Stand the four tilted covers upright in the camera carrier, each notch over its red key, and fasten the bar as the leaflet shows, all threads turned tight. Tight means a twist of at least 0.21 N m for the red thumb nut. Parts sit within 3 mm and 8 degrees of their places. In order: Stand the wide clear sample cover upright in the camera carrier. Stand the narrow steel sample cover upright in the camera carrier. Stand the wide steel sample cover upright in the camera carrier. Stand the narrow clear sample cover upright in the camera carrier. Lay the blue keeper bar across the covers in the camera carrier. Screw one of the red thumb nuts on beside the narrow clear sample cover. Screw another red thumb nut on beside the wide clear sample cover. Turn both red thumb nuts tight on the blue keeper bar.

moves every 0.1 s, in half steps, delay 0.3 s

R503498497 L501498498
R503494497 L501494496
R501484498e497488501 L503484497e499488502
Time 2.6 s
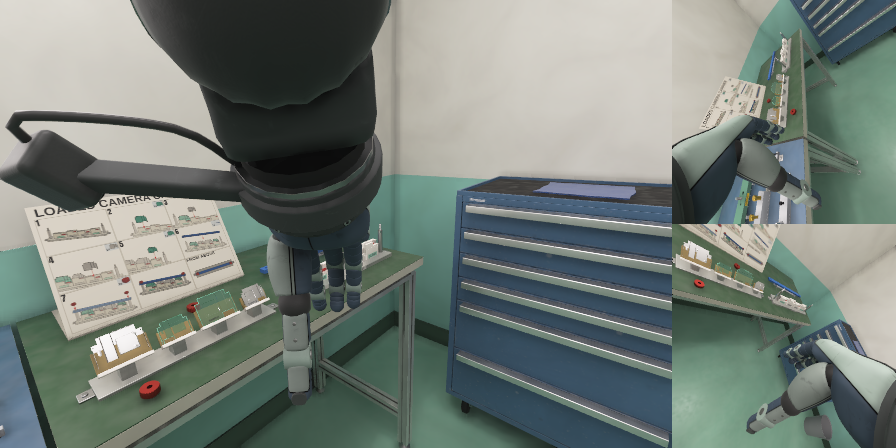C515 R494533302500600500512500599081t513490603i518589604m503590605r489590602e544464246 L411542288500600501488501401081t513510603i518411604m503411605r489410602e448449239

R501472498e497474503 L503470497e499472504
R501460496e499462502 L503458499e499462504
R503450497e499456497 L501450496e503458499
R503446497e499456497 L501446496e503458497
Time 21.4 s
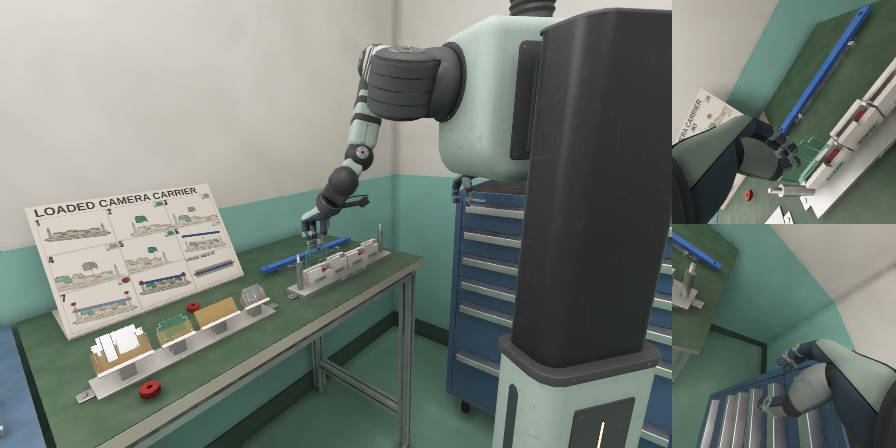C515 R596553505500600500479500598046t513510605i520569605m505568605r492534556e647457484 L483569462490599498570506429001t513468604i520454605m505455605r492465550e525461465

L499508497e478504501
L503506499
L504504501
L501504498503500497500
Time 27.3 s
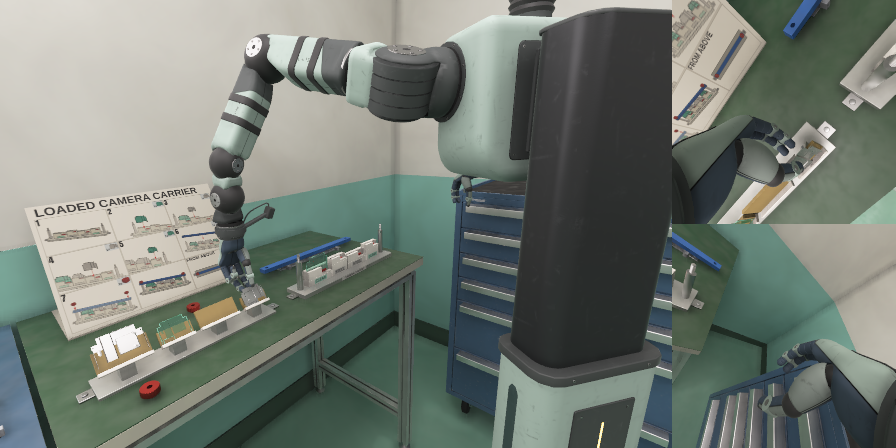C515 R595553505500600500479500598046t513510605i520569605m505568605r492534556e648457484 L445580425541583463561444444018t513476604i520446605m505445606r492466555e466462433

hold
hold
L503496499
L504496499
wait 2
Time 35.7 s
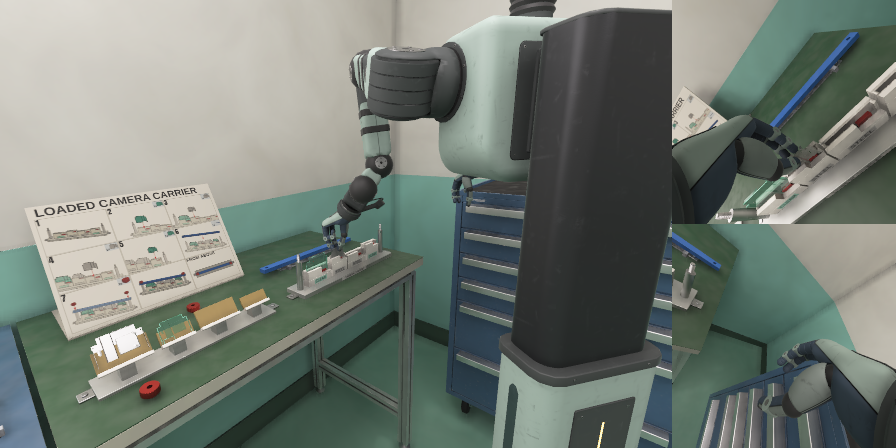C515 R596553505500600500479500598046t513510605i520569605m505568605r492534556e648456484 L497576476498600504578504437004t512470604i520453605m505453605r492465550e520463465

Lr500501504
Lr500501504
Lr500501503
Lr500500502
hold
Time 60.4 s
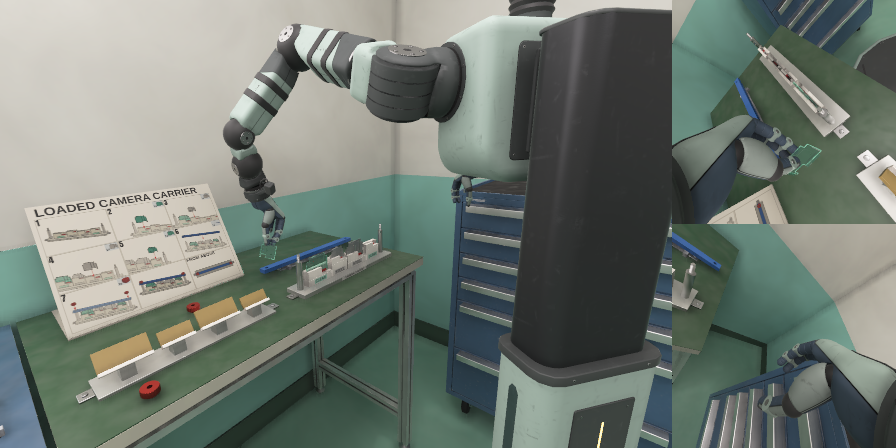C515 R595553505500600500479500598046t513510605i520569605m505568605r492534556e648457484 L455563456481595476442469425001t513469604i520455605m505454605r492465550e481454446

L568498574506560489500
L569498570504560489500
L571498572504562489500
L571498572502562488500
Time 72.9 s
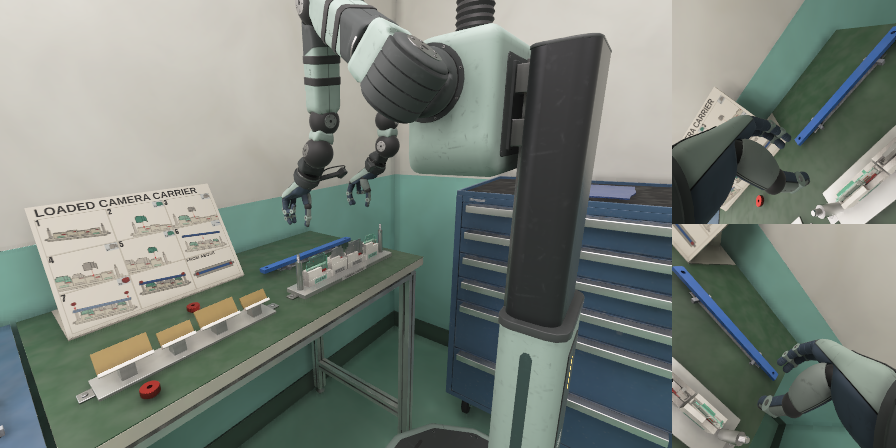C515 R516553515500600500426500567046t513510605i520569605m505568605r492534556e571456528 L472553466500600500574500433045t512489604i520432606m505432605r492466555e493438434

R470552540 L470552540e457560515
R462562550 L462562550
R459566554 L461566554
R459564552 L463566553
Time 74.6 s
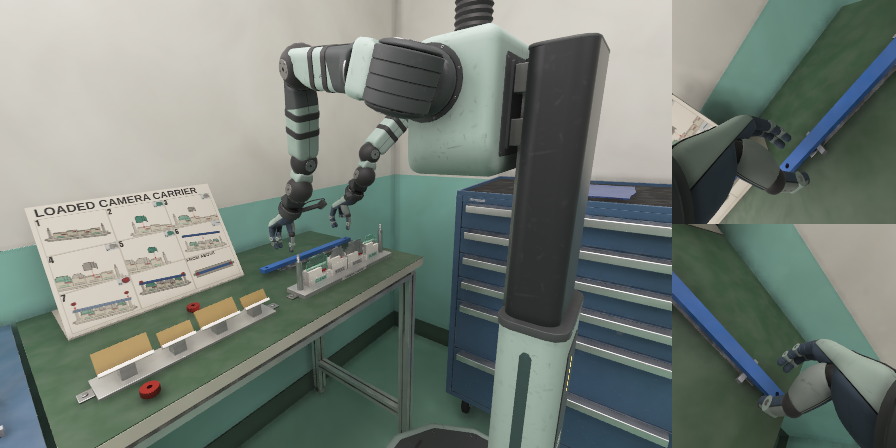C515 R501577534500600500426500567046t513510605i520569605m505568605r492534556e565475529 L457577485500600500574500433045t512489604i520432606m505432605r492466555e482464442

hold
hold
R497508503 L495506503
R493520508 L489516509
R489530513 L480526514
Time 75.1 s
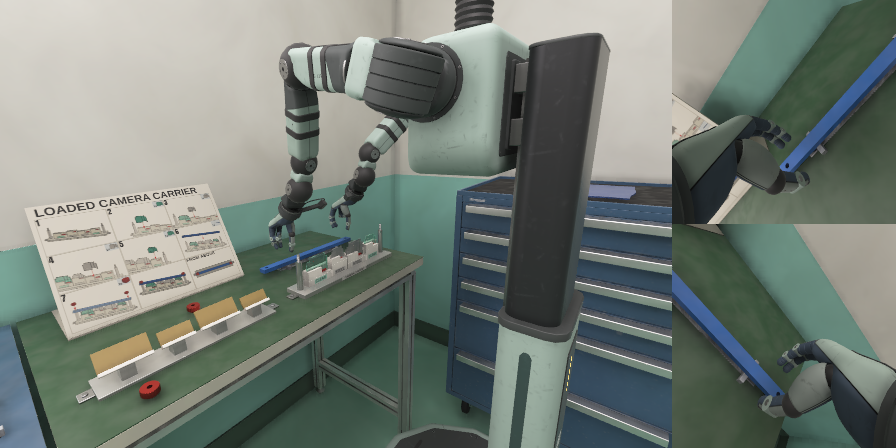C515 R501577534500600500426500567046t513510605i520569605m505568605r492534556e564475529 L457577485500600500574500433045t512489604i520432606m505432605r492466555e482464442

R486534516499500502500 L477530520500502500500
R487536515 L480532516
R490536509 L485532512
R494532504500502500500 L494530506
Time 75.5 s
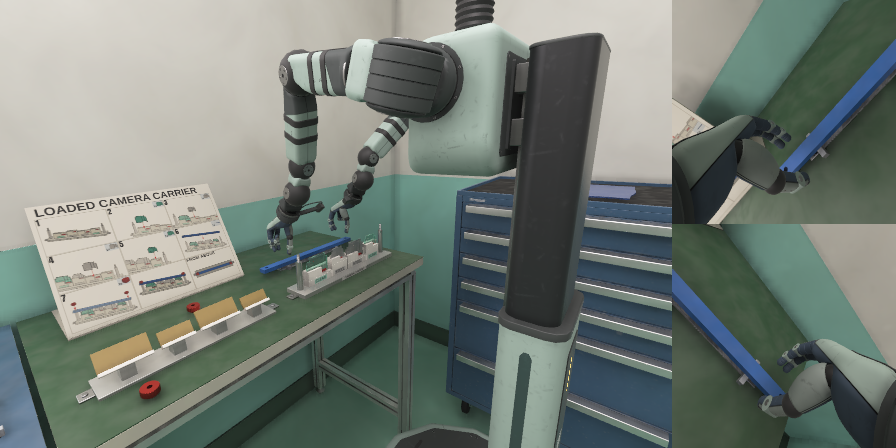C515 R500581536500600500426500567046t513510605i520569605m505568605r492534556e563478529 L455580487500600500574500433045t512489604i520432606m505432605r492466555e482468442

R500526500 L499526502
R501520498 L501522498
R501516498 L501516496
hold
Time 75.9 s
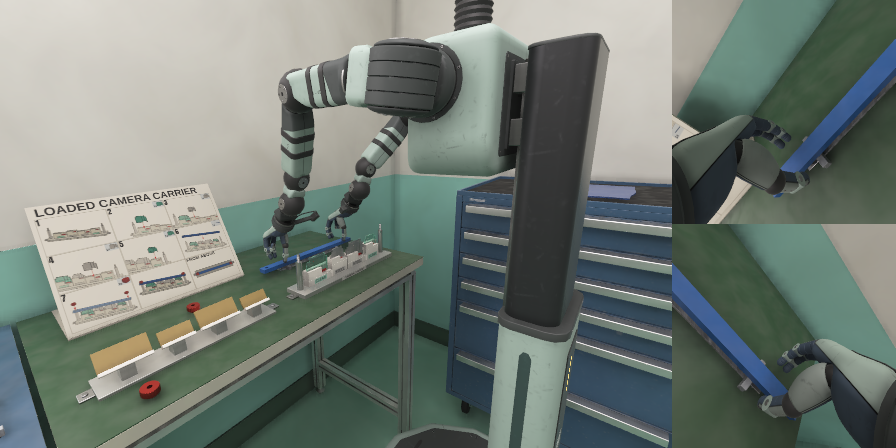C515 R497589538500600500426500568046t513510605i520569605m505568605r492534556e560485527 L451587491500600499574499433045t512489604i520432606m505432605r492466555e481477443

R501500498 L501500498
hold
hold
Rt500502500i500498500m500498500 Lt500497500i500502500m500502500
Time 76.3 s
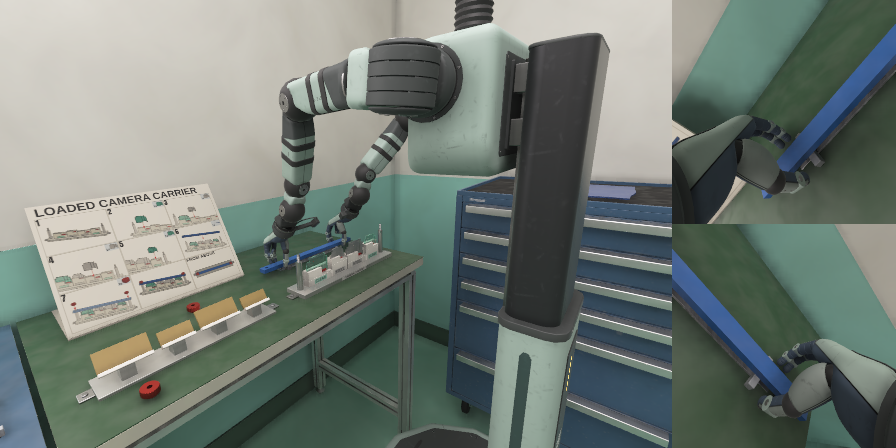C515 R497593538500600500426500568046t513510605i520569605m505568605r492534556e559488526 L451591491500600500574500433045t512489604i520432606m505432605r492466555e481481443

Rt500505500i500495500m500495500 Lt500494500i500505500m500505500
Rm500495500
Rt500505500i500495500m500495500 Lt500495500i500505500m500505500
Rt500504500i500495500m500495500 Lt500496500i500506500m500505500
Rt500504500i500495500m500495500 Lt500496500i500506500m500505500
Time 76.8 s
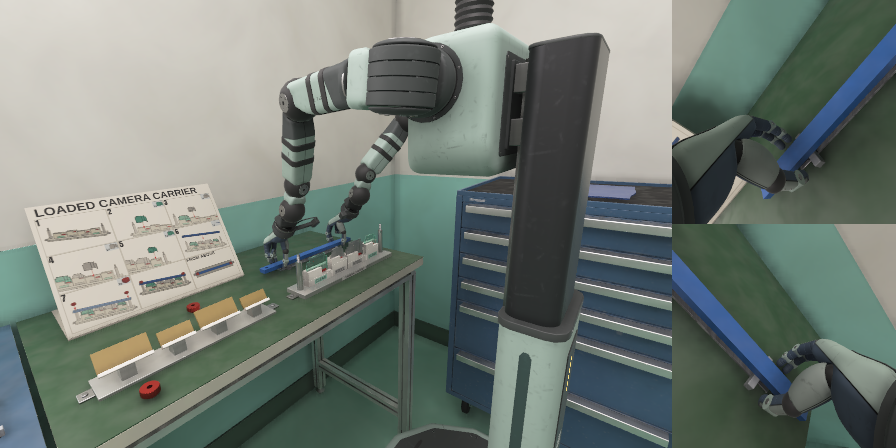C515 R497593538500600500426500568040t513513605i520566605m505565605r492534556e559488526 L451591491500600500574500433039t512486604i520435606m505435605r492466555e481481443

Rt500504500i500495500m500495500 Lt500496500i500506500m500505500
Rt500504500i500495500m500495500 Lt500496500i500506500m500505500
Rt500505500i500495500m500495500 Lt500496500i500506500m500505500
Rt500505500i500495500m500495500 Lt500495500i500507500m500505500
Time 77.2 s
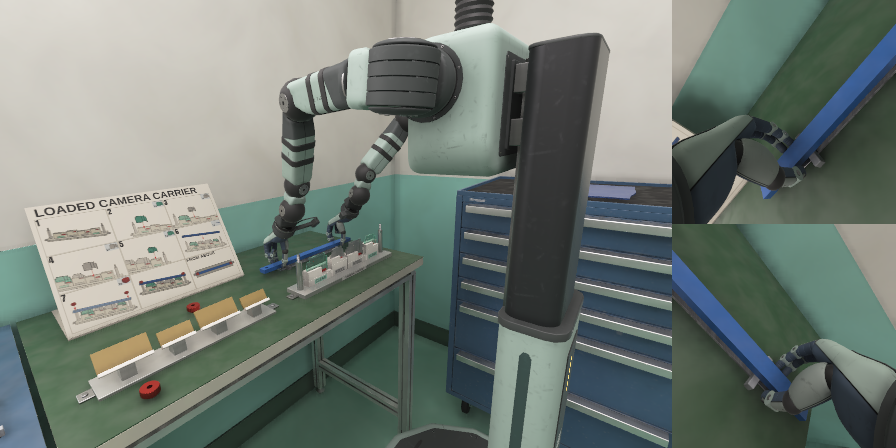C515 R497593538500600500426500568029t513518605i520560605m505559605r492534556e559488526 L451591491500600500574500433028t512481605i520441606m505441605r492466555e481481443

Rt500503500i500495500m500497500 Lt500501500i500501499m500505500
Rt500504499i500499499m500498499r500500499 Lt501496499i499504499m500501499
Rt500508498i500497499m500497498r500500498 Lt501490497i499505498m500502498r500500498
Rt501510497m500496498r500500497 Lt501488497
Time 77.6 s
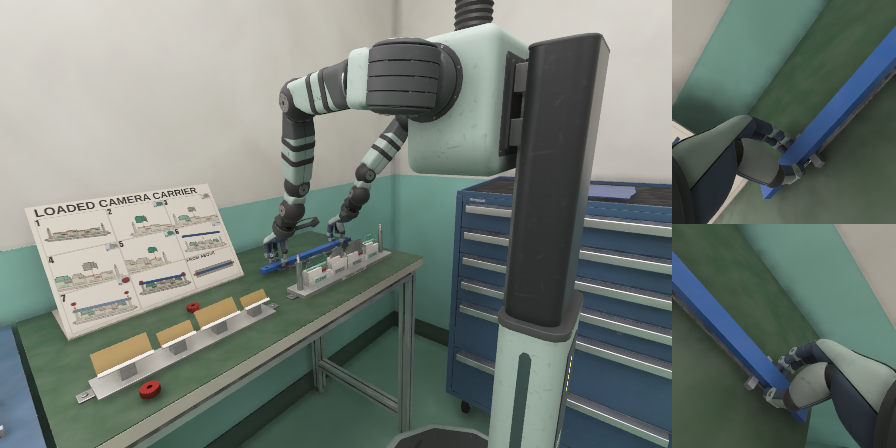C515 R497593538500600500426500568021t513521605i520555606m505555606r492534556e559488526 L451591491500600500574500433021t512479605i521446606m505446606r492466555e481481443

Rt501510497i499495499m500495498 Li499506499m500503499r500500497
Rr500500498 Li499506498
Rt500509498r500500498 Li499507498m500504499r500500498
Rr500500498 Lr500500498
hold
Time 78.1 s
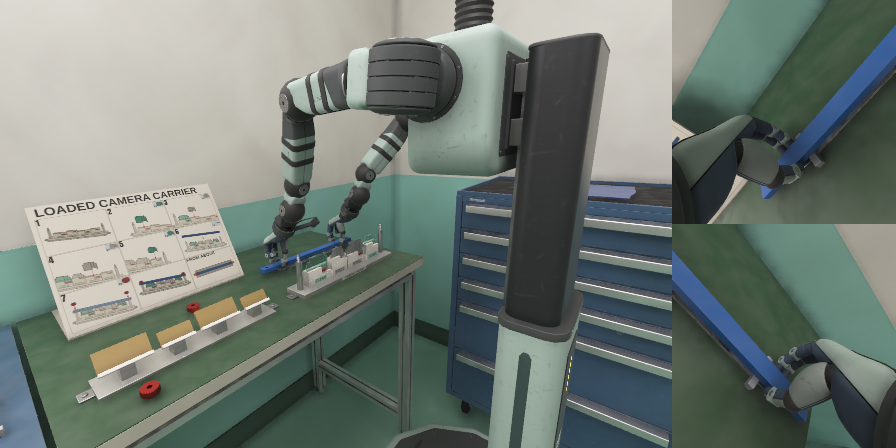C515 R497593538500600500426500568020t513522604i520555605m505555605r492534553e559488526 L451591491500600500574500433020t513478604i520446606m505445605r492466553e481481443

R501494498r500500498 L501496498r500500498
R501482496e507494504 L501484496
R504466495 L504466493r500500498
R511448487r500501498 L515448482
R521438475 L526440467
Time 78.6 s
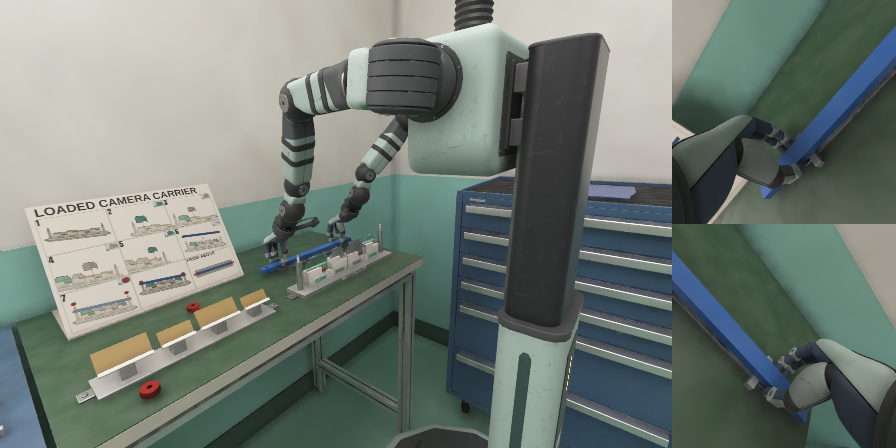C515 R497593538500600500426500568020t513522604i520554605m505554605r492534551e559488526 L451591491500600500574500433020t513478604i520446606m505446605r492466550e481481443

R534434461 L537436453r500499499
R544434450500498500500 L544436443
R550434445t501510498r500501499 L548436438
R551438443e528458505 L548440438
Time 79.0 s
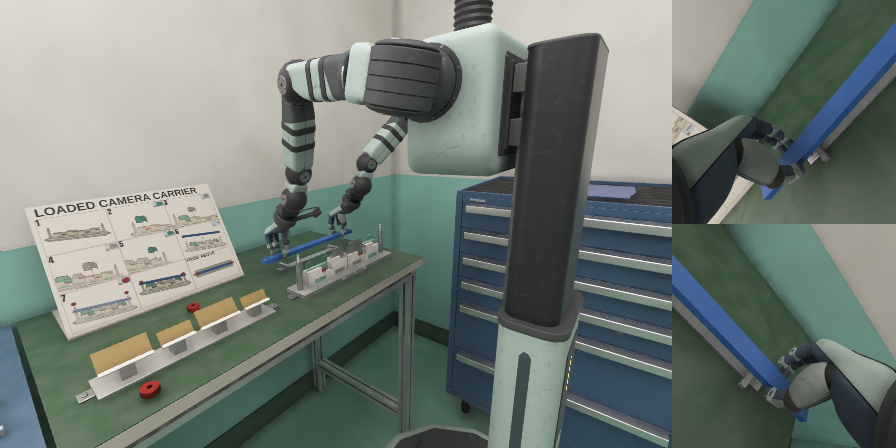C515 R499583536500600500426500568020t513522604i520554605m505554605r492535549e563480529 L454582487500600500574500433020t513478604i520446606m505446605r492466548e481470442

R551450443e518470502 L548454438t499491498r500499499
R551464441e507476498 L549468436500498500500
R551482441501500498500e493488496 L549484436e508484496
R551498443 L546498438e491504495
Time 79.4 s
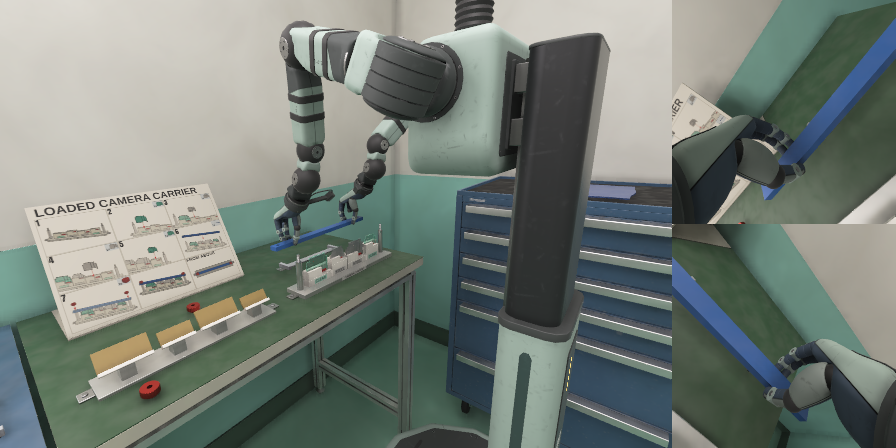C515 R509569524499600500426500567020t513522604i520554605m505554605r492536548e570469531 L465568475500600500574500432020t513478604i520446606m505446605r492465548e484453439

R544506451 L539504448e490512499
R534506463 L529504459
R522504480 L517504476
hold
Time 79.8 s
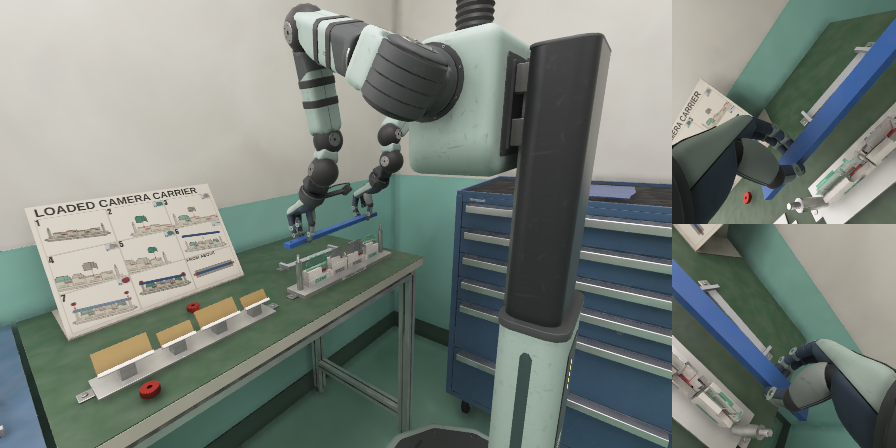C515 R520564512499600500426500567020t513522605i520554605m505554605r492536547e569466530 L476564463500600501574500433020t513479604i520446606m505446605r492464547e486448438

hold
hold
hold
hold
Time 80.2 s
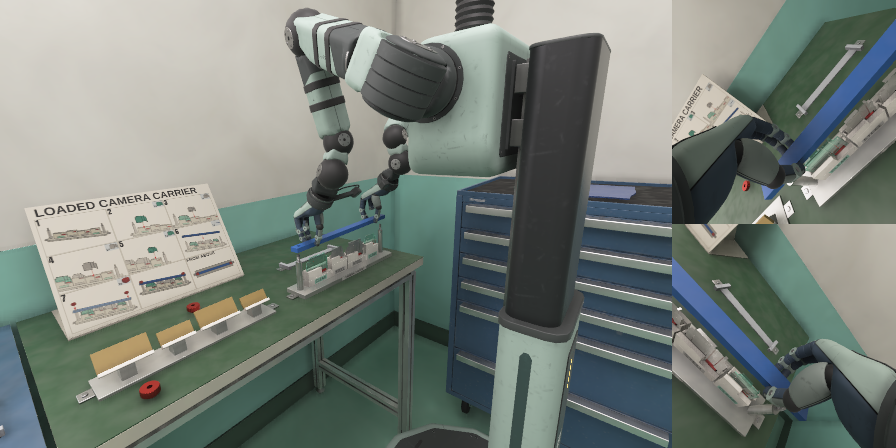C515 R524565507499600499426500567020t514522605i520554605m506554605r492536547e566467529 L480564458500600501574500433020t513479604i520446606m505446605r492464547e487450439

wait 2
R503504499 L497504497t498491498i499506498
R503510499 L494508498
R505514497 L494512498
R505516497 L494514500
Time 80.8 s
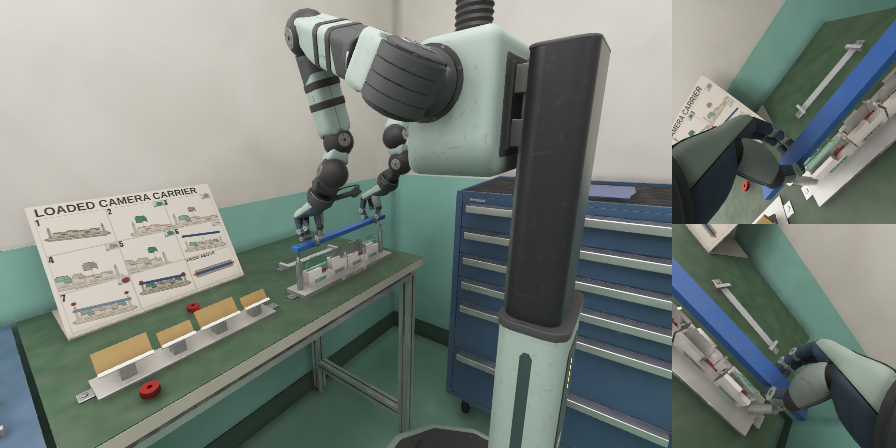C515 R524565507499600499426500567020t514522605i520554605m506554605r492536547e566467529 L480565458500600501574500433020t513479604i520446606m505446605r492464547e487450439

R503518499 L496516499
R503518499 L497518497
R503520499 L497520497
R502524501 L499522497
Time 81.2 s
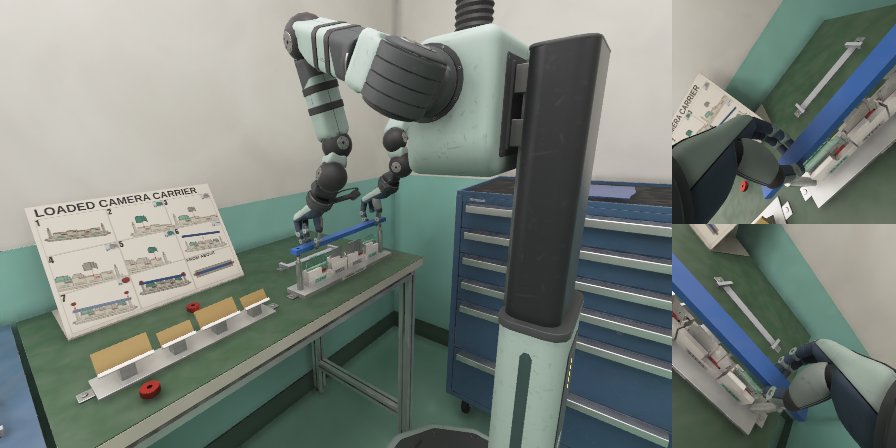C515 R525567506499600499425500567020t514522605i520554606m506554605r492536547e565469529 L479567458500600501574500433020t513479604i521446606m505446605r492464547e486452439

R502524501 L499522496
R502518501t498509498 L499518496
R503510499 L499510497
hold
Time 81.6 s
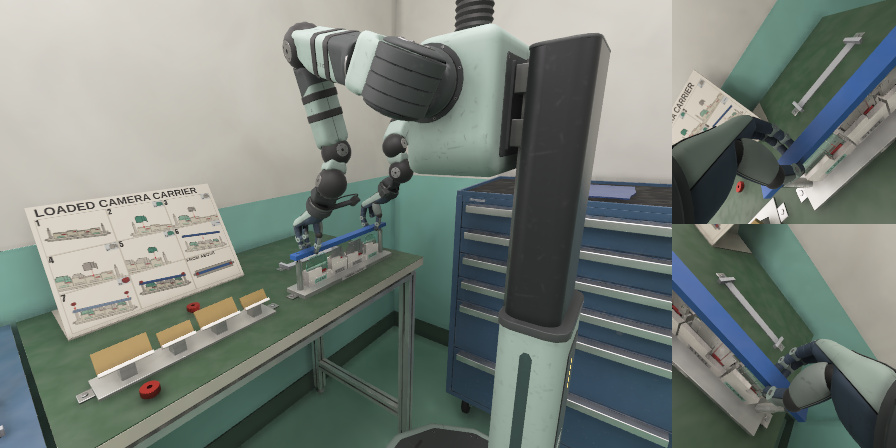C515 R525572506499600500426500567020t514522605i520554606m505554605r492536547e564472529 L479571458500600500574500433020t513479604i521446606m505446605r492464547e485456441

hold
hold
Rt499507498i500496499m500497499 Lt498493498i499504499m500503499
R502500501t500502500i500499500m500499500 Lt499498500i500501500m500501500
